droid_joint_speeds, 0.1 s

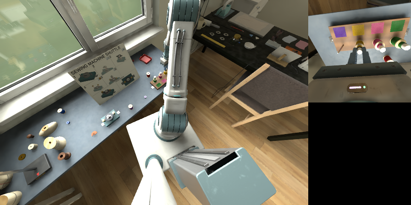R joints 28 43 1 103 -1 34 -44, 518 -240 87, 1 -1 -100, -29 96 -1, 15. Torso joints 535. Base. Camera -21 124 764, 39 -18 -91, -42 -91 0

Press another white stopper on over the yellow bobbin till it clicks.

[0.00, 0.00, 0.00, 0.00, 0.00, 0.00, 0.00, 0.53, 0.000, 0.000, 0.000, 0.00]
